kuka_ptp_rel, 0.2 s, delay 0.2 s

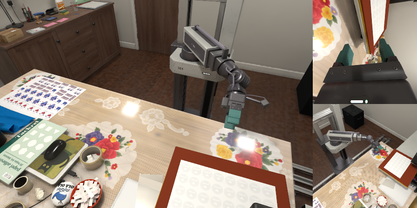R joints -39 27 26 -44 -44 -37, 558 303 177, 86 8 -50, 50 5 86, 70. Torso joints 559. Base. Camera 1102 271 701, -67 -34 -66, -43 90 -3

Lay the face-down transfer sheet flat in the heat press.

; hold
